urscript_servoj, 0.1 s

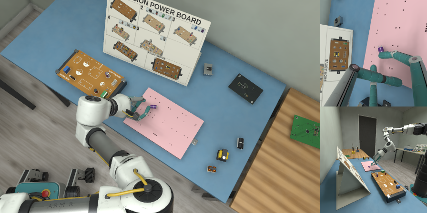R joints 60 91 -101 128 17 -74 -56, 425 -584 72, 36 -56 -74, -38 64 -67, 49, tips 0 54 154, 17 10 199, -17 10 200. Torso joints 352. Base. Camera 75 -604 983, 34 -3 -94, -2 -100 3
servoj([1.0422, 1.5909, -1.7681, 2.2378, 0.2968, -1.2956, -0.9793])
rq_move(184)
set_thumb([0.000, 0.054, 0.154])
set_index([0.017, 0.010, 0.199])
set_middle([-0.017, 0.010, 0.200])
set_torso([0.352])
set_base([0.000, 0.000, 0.0000])

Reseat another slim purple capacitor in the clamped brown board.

servoj([1.0968, 1.3513, -1.6894, 2.1052, 0.6200, -1.6733, -0.6950])
set_base([0.000, 0.000, 0.0003])
